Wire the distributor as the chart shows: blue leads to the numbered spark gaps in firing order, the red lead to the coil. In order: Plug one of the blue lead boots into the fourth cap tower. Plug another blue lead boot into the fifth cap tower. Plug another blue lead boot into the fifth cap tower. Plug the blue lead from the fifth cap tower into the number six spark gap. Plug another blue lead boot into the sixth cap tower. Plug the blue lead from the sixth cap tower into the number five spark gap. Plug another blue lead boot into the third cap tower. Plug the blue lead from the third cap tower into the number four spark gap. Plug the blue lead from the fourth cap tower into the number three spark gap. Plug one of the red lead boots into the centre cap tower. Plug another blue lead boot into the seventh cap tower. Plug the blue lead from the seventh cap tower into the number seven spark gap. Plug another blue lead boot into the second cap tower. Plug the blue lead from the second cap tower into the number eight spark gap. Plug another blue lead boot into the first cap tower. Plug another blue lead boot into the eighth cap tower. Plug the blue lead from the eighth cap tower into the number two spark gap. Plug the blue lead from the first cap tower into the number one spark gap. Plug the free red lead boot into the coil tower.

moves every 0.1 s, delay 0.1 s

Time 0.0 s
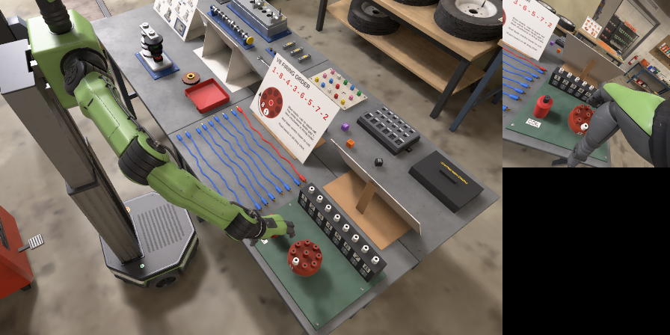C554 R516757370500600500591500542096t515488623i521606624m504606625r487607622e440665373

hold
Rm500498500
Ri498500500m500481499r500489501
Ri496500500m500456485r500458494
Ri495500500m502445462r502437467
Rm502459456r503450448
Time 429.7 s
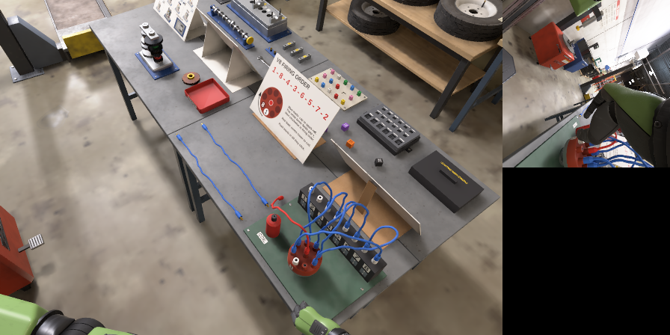C554 R537764318500584555411475538013t515527625i515567626m507544574r490540566e493713275

B500500584
B500500585
R499499500 B500500586
B500500584
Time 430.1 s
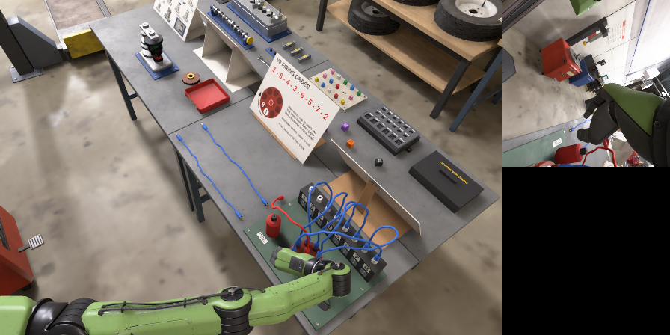C554 R519764364485584552404475512013t515527625i515567626m507544574r490540566e488713314

B500500582
B499500579
B499500575
B500500569
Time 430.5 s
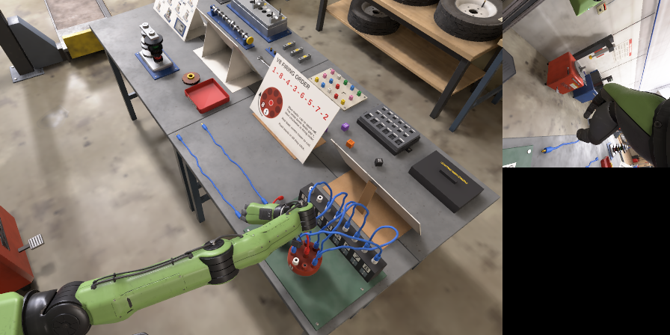C554 R495764398473584547404475490013t515527625i515567626m507544574r490540566e476713341

B500500562
B500500556
R501500499 B500500548
B500500539
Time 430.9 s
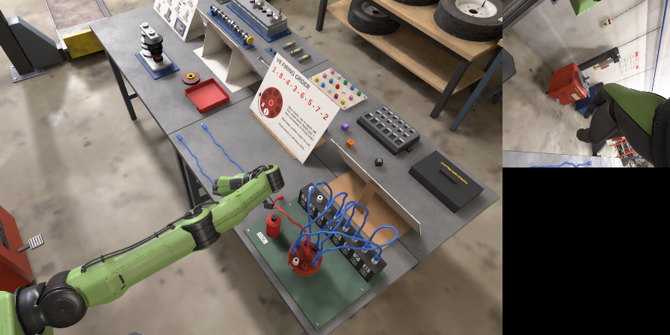C554 R474764417466584542407475474013t515527625i515567626m507544574r490540566e466713355

B500500529
B500500520
R501500499 B500500511
R502500499
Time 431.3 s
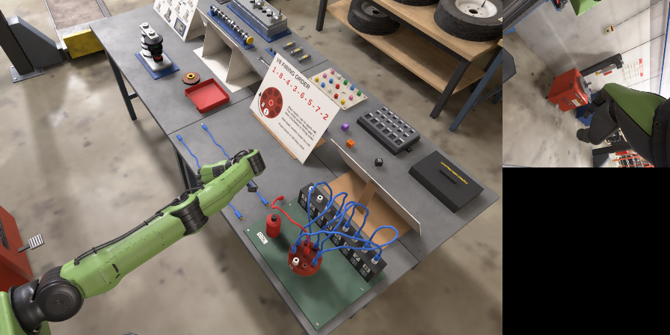C554 R460764426462584539409475466013t515527625i515567626m507544574r490540566e458713365

hold
hold
hold
R499499500
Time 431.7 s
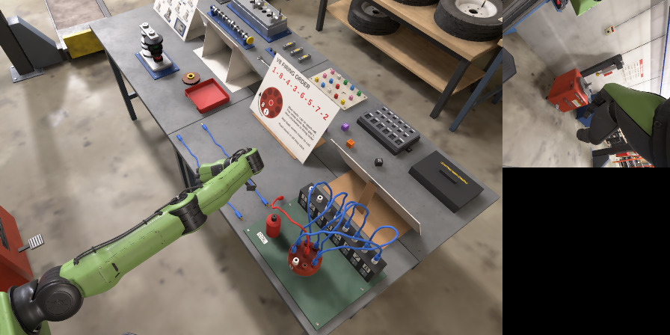C554 R460764427462584539409475465013t515527625i515567626m507544574r490540566e458713365

hold
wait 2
R500502500
R500507500e500508500
R500515500e500516500
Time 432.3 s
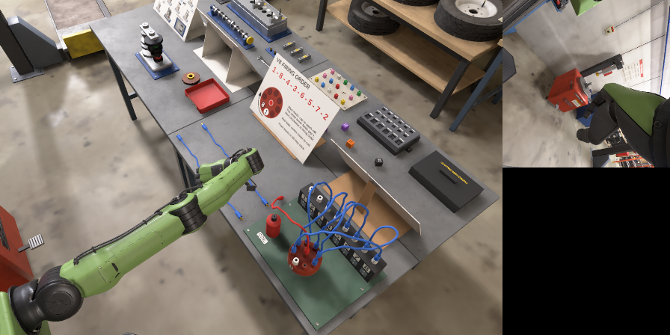C554 R460765427462584539409475466013t515527625i515567626m507544574r490540566e458713365

R500522500e500522500
R500526500e501523499
R500528500e501524499
R500526500e500524499
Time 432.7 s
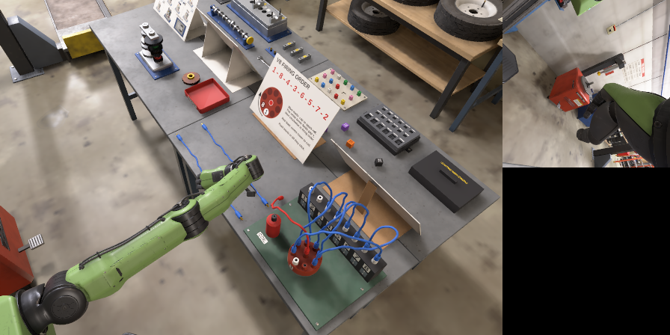C554 R460775426462584539409475466013t515527625i515567626m507544574r490540566e458721365

R500524500e500523500
R500523500e500523500
R500523500e500523500
R500522500e500523500
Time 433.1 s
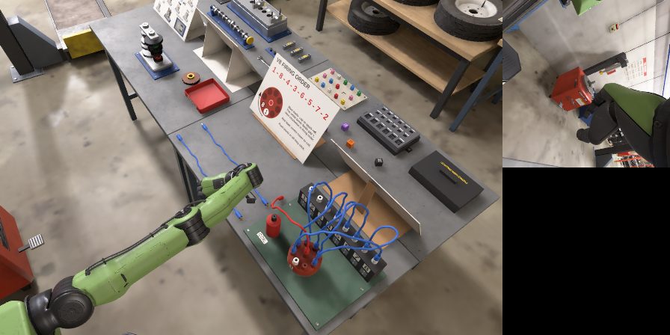C554 R460786426462584539409475466013t515527625i515567626m507544574r490540566e458734365

R500521500e500522500
R500518501e499521501
R500513501e499516501
hold
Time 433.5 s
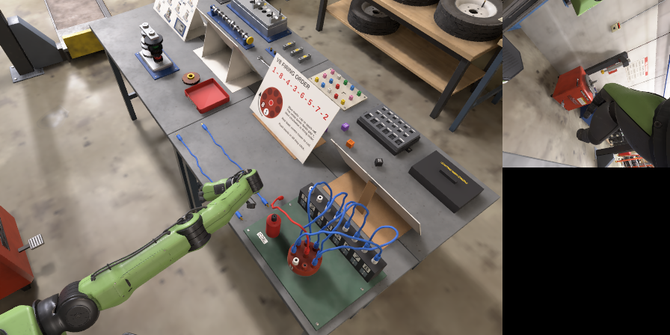C554 R460793426462584539409475466013t515527625i515567626m507544574r490540566e458741365

hold
hold
hold
hold
hold
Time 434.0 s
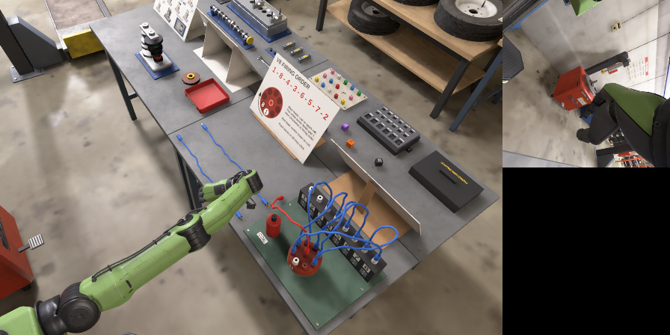C554 R460794427462584539409475465013t515527625i515567626m507544574r490540566e458743365

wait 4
R500500499
hold
hold
hold
R504501515505507497500
R510502531510514495500
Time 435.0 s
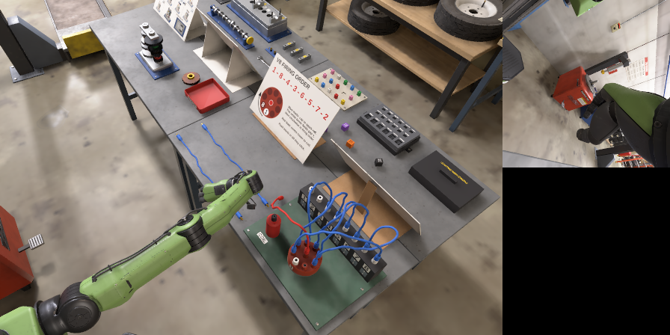C554 R460794426462584539410475465013t515527625i515567626m507544574r490540566e458743365

R515503545514521493500
R518503554516526492500
R520502558517529492500
R522502557517530493500t500499500i500501500
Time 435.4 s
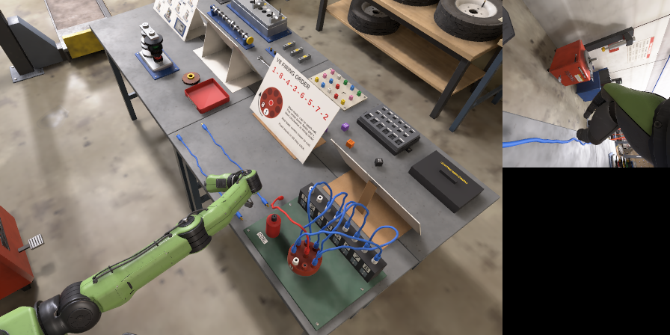C554 R466795444483578561401488488013t515527625i515567626m507544574r490540566e458743364

R523501553517531494500
R522501548516532495500t500498500i500502500
R521500543515533496500
R519500535514534497500
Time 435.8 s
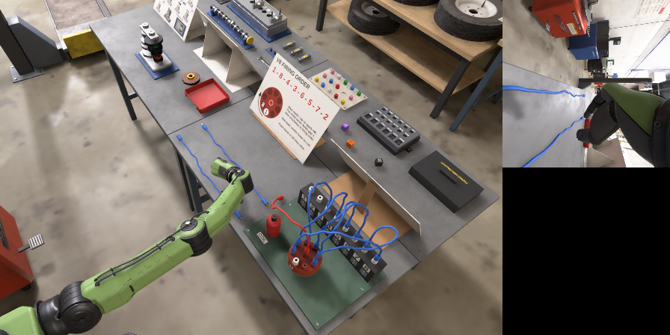C554 R476795466520562576405494529015t515526625i515568626m507544574r490540566e459745363

R517499527513534499500
R515499517512534500500
R513498509510534501500
R510498500508535502500
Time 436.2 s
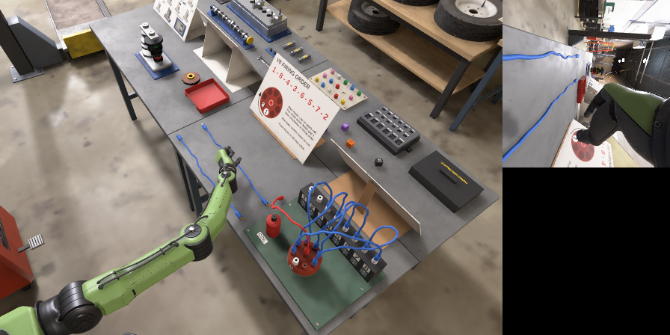C554 R486794477560547565433486573017t515525625i515569626m507544574r490540566e460753361

R508499491507535504500
R506500485506535505500
R504500479504534506500
R502500473502534507500
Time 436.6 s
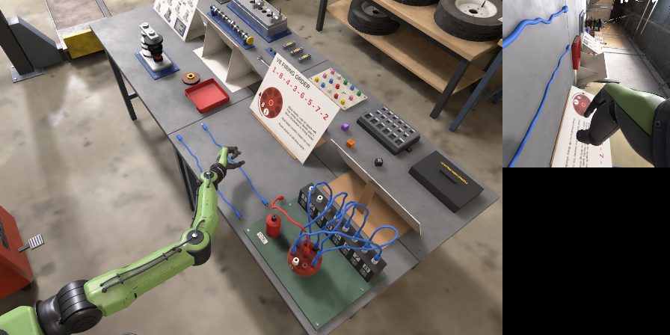C554 R490794473580547537471477593017t515525625i515569626m507544574r490540566e458759361

R501500467500535508500
R499501462499535509500
R497502458497534509500
R497503455495534509500
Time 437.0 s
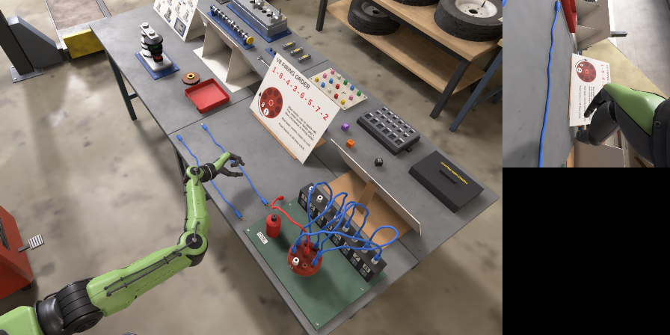C554 R490796459582557497520476595017t515525625i515569626m507544574r490540566e454767364

R496505452493534509500
R496507450491533508500
R496511450489531507500
R498517453489528505500
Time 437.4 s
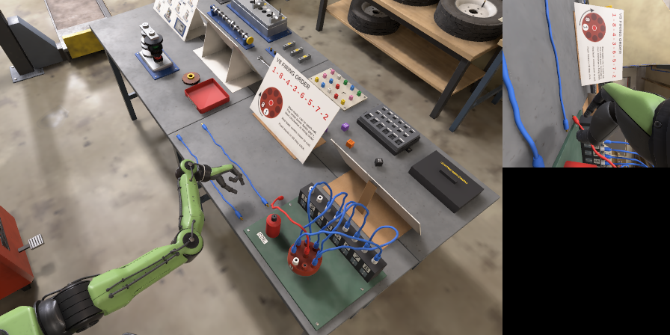C554 R488798439563564456564489576017t515525625i515569626m507544574r490540566e449770367

R502524465491518501500
R506527478494507499500
R506518490496501498500
hold
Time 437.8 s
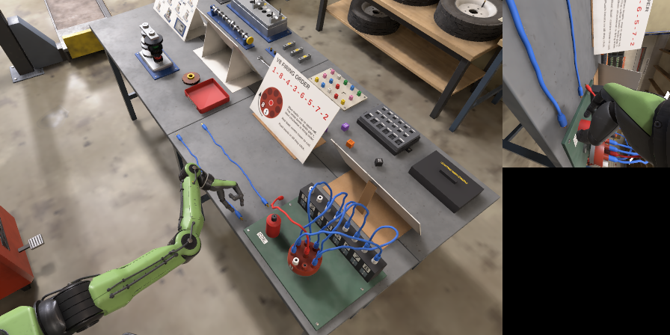C554 R487807423546560434582500557017t515525625i515569626m507544574r490540566e447774367

hold
hold
R500500500
hold
hold
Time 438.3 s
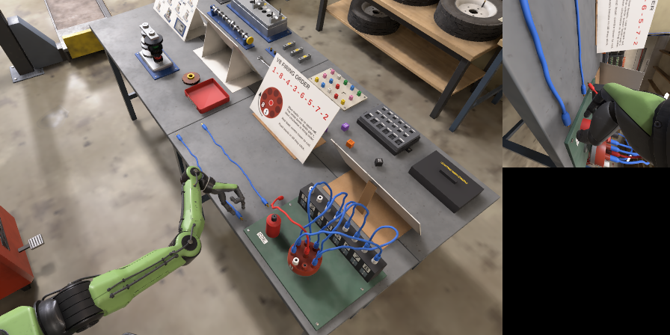C554 R488809422547558433582500558017t515525625i515569626m507544574r490540566e447775367

hold
R499506500501501500500
R499512500502501501500
R499517501502500501500
R499518501502500501500
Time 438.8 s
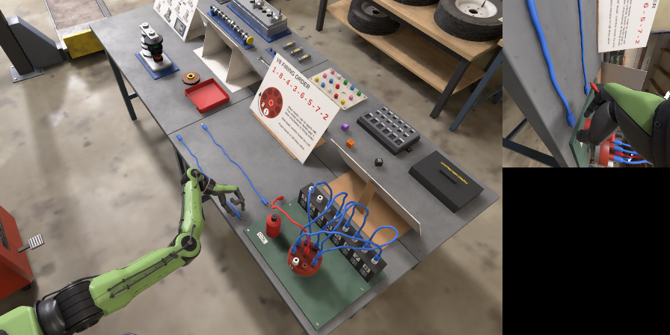C554 R488812423546560434582500557017t515525625i515569626m507544574r490540566e447776367

R499517501502500501500
R499513501501500501500
R500507501
hold
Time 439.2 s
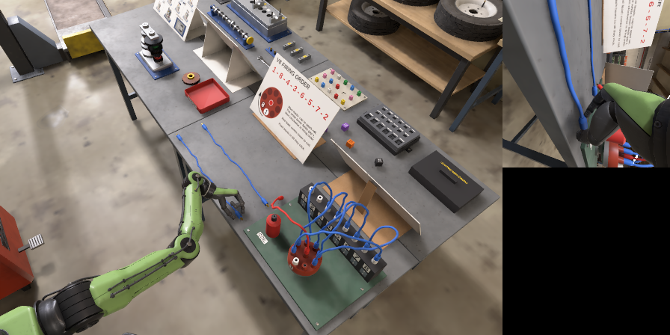C554 R488819423545562436582500557017t515525625i515569626m507544574r490540566e445778366

hold
R500499500t501501500i500499500
Rt500501500
Rt500505500i500496500
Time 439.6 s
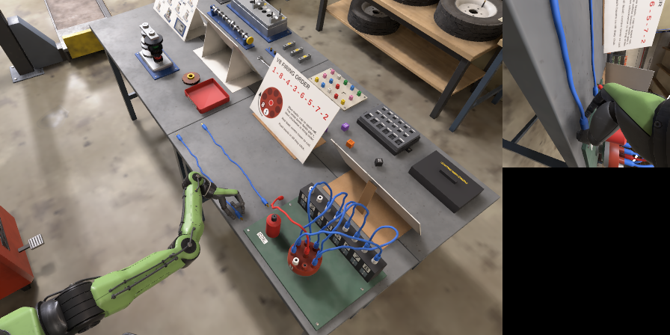C554 R488819423545562435582500557016t515525625i515568626m507544574r490540566e445780367

Rt500506500i500495500
Ri500494500
Rt500505500i500494500
Rt500505500i501494500
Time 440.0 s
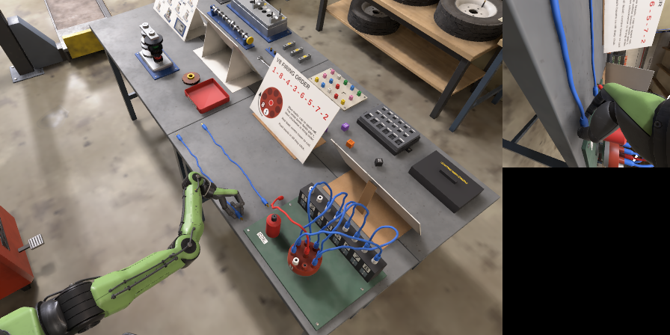C554 R488819423545562435582500557008t515531625i515563626m507544574r490540566e445780367

Rt500505500
Rt501509497i502491497m500499499
Rt502524490i504475489m500499497r500500497
Rt505537480i508463478
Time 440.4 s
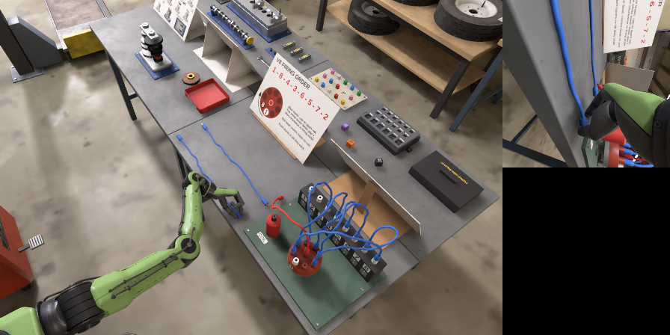C554 R488819423545562435582500557004t515533625i516560626m507544574r490540566e445780367

R499501500t505539478i507460475m500500497r500500497
Rt507538479i506459475m500500497r500500497
Ri508460476m500500497r500500497
Rm500500497r500500497
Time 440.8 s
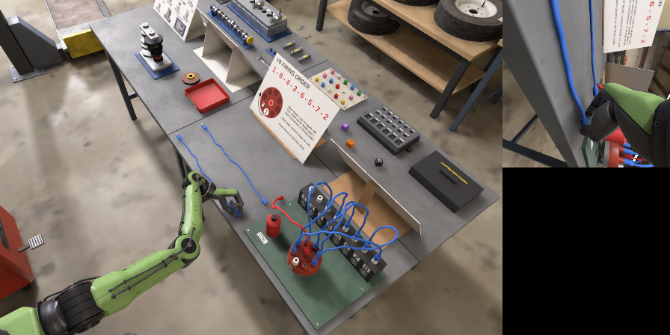C554 R488819423545562435582500557001t513536623i516560625m507543570r490540562e445780367

Rt509538479m500500497r500500497
Rt508532484i507465481m500500497
R500498501t507525490i505472488m500500497r500501497
R500486501499500500500t506518494i503479492m500500497
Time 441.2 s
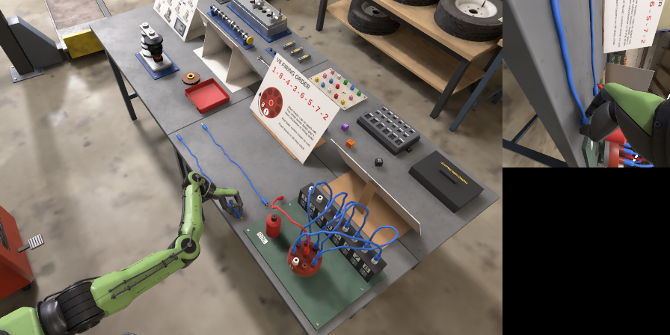C554 R488819423545562435582500557001t514535624i516560625m507543566r490540558e445780367

R502470501498501500500m500500497
R506454504499503501500i504480492m500501498r500501499
R511445505500504504500
R515440506502504505500
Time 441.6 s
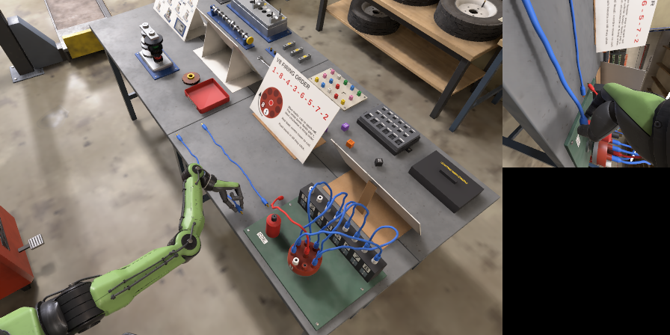C554 R489805424543561433584502555003t517533624i516559626m507544563r490542556e446775369

R516440505504502505500t502520493m500501500r499501500e504469508
R517439504506499505500
R518441502507497506500t502522491i501478490
R520437499508497506500t502521492i501479491
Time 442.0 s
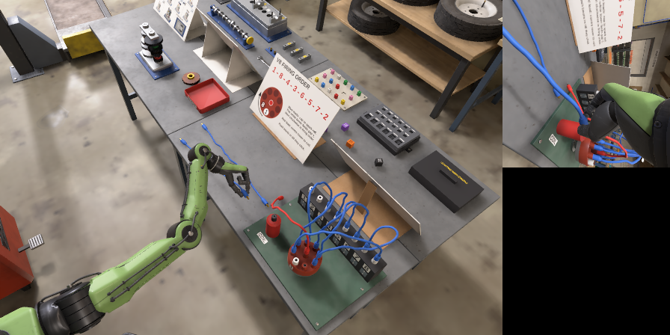C554 R496780426536569437584505554004t517534624i518559626m507545563r489543556e448762372

R520440493509497507500t503522492i501478491
R523441487511497508500t503520493i501480492
R525444481513498510500
R527449473515499512500
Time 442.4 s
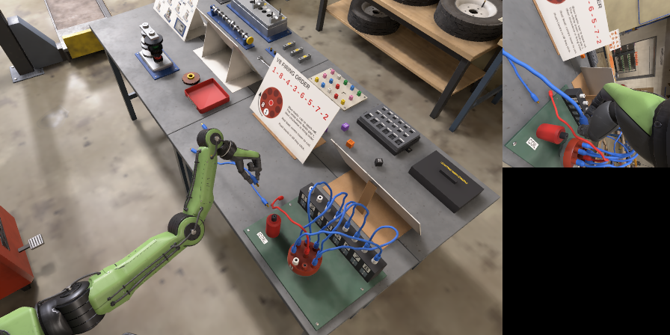C554 R506753422528583452581507559004t517534624i515559626m507545563r489543556e453746371

R529455464517500514500i504480492
R530464454519501517500t503524491i505476490
R529474448520501519500t503528488i505472487
R525485448520500519500t504532485i507469484
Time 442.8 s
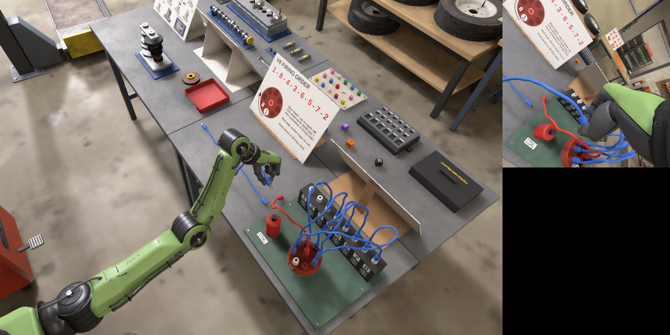C554 R517738406506597475579511560003t517534624i516559626m507545563r489543556e460737362

R520495453520499517500t504535483i507465481
R513500466517497513500t504538480i508462477
R507502479513496509500t505540479i509461476
R502501491507497505500
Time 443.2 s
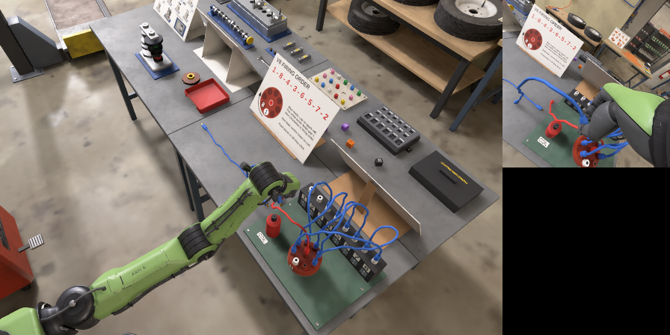C554 R523737391486599500574510566003t517535624i516559626m507545563r489543556e464737355

Rt504537481i508463478
Rt503529486i507469484m500500499r500501499
Rt501522492i504476490m500501498r500501498
Rt501518493i504480492m500500499r500501499
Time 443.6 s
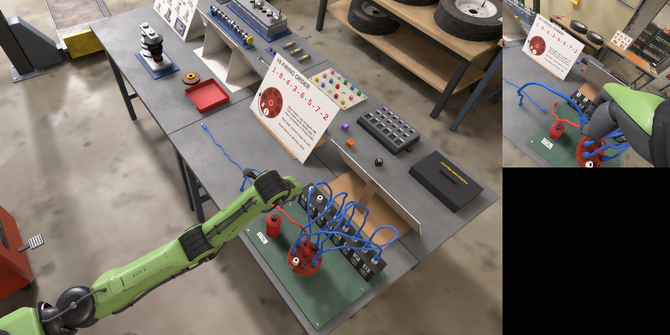C554 R523738391485599502574510567003t517534624i516559626m507545562r489543555e465737354

hold
Rt502519493i500479491r500500501 B506500497
B519500489
B535499480
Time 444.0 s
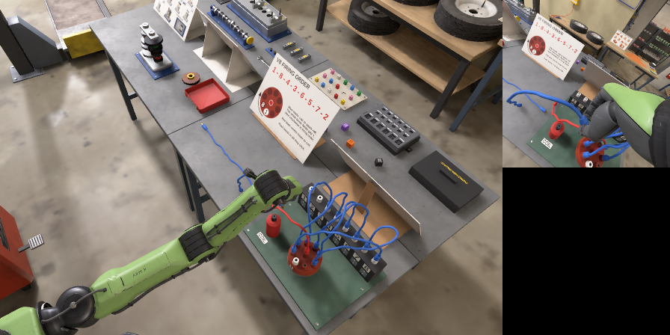C554 R523738391485599502574510566003t515534624i515559626m507545562r489544555e464737355

R498500503 B547499472
B555498468
B556498468
B551499471
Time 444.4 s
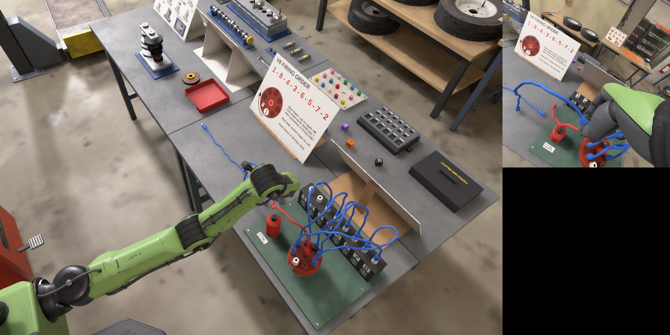C554 R522738395485599503579510560004t516534624i515559626m507545562r489544555e461737363

B539499478
B523500486
R501499497
hold
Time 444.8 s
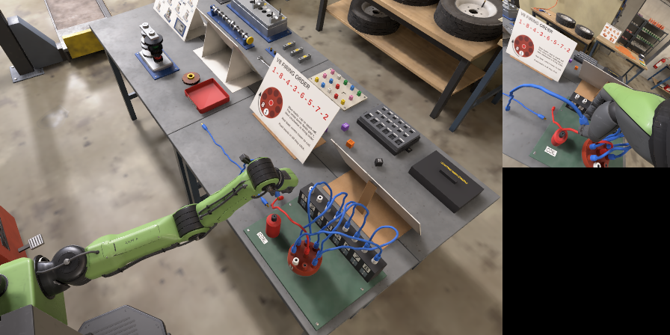C554 R521738399486599503583510556004t516534624i516559626m507545562r489544555e458737371

hold
hold
R500500502
hold
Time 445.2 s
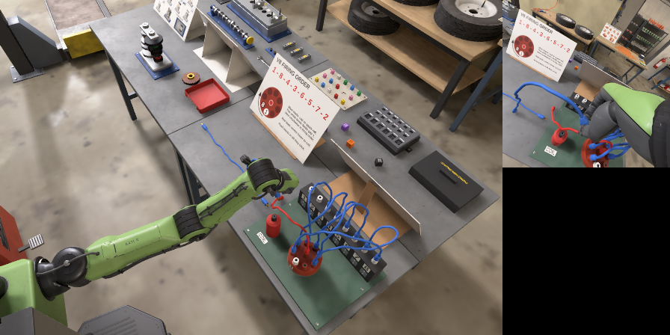C554 R521738398486599504582510556004t516534624i516559626m507545562r489544555e458737370

hold
hold
hold
hold
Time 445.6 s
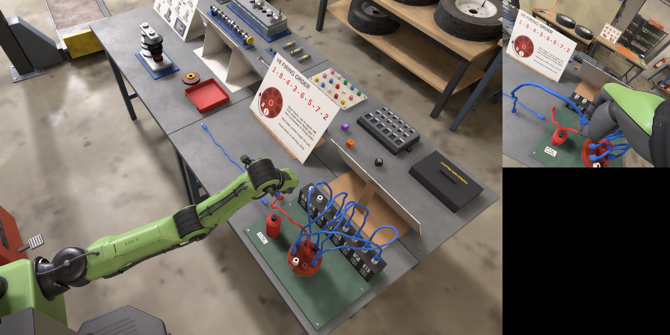C554 R521738398486599504582510556004t516534624i516559626m507545562r489544555e458737371

hold
hold
hold
hold
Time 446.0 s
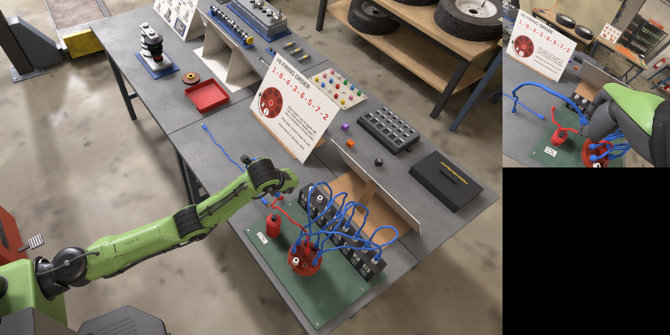C554 R521738398486599504582510556004t516534624i516559626m507545562r489544555e458737371

R505505487506499502500
R510511472511498504500
R515519456514500505500
R517525447515504505500t503521492i504478490m499500501
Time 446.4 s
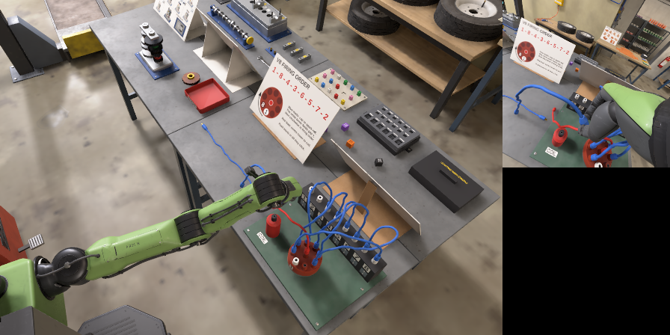C554 R524741392482597513581507558004t516534624i516559626m507545562r489544555e459738368

R516530443515508505500t503519494i504480492
R513534445515512506500t503524491i504476489m500500501
R515540449517515506500t503522492i501477490
R517545458518518506500t503520493i502480492
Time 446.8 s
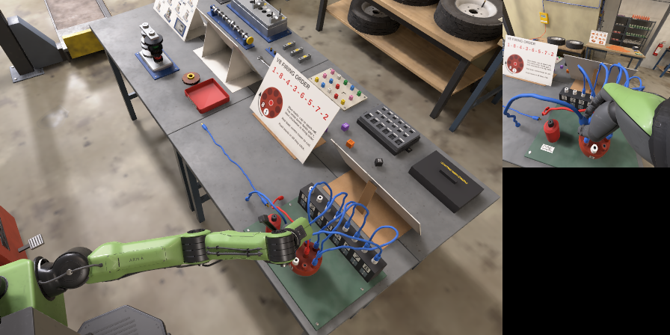C554 R530753370478590537588502548004t516533624i515559625m506545562r489544555e462747357

R520549476519518506500i504481492
R521550493519516506500t503522492i504479491
R515544501512509504500i503478491
R507534501505503502500t504526490i503474488
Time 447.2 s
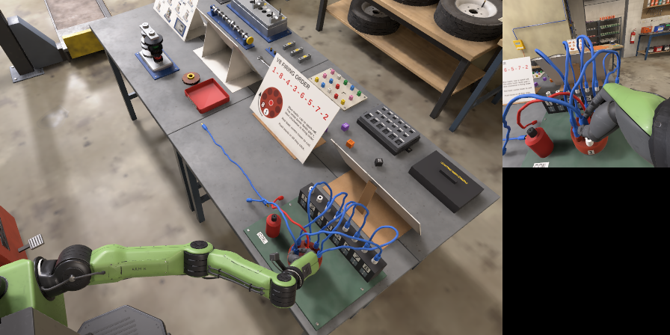C554 R538773362483574565597500526004t516533624i517559626m507545563r489544555e462759352

R502517500t505530487i505471485
Rt504523491i503477490m500500499
Rt503520493i503481492
hold
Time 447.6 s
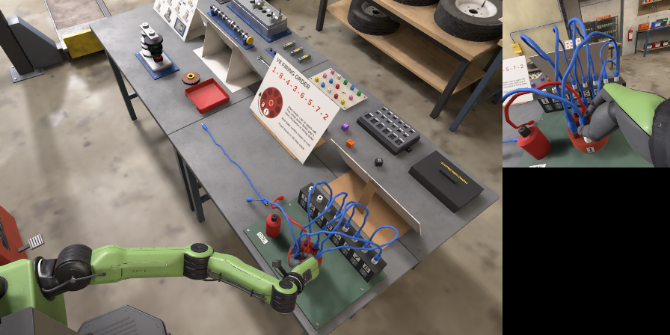C554 R539780363482573566597500525003t516534624i517559626m507545562r489544555e461763352

Ri502480492m500500501
R499500500
hold
hold
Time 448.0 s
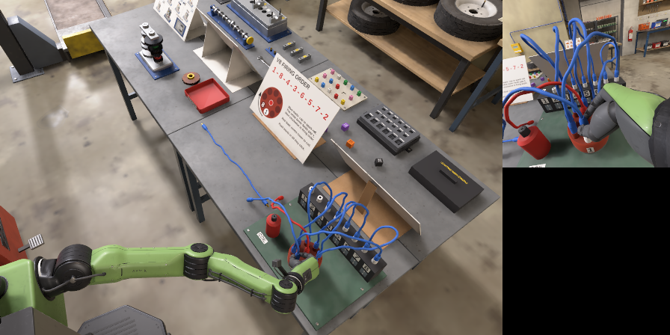C554 R539780363482573566597501525004t516533624i517559626m507545563r489544555e461763352

hold
hold
hold
hold
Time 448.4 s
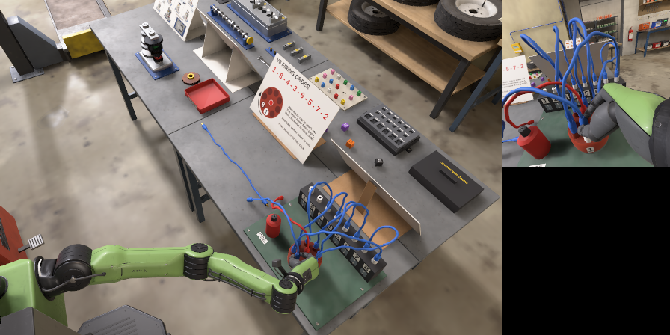C554 R539780362482573566597501525004t516534624i517559626m507545563r489544555e461763352

hold
hold
hold
hold
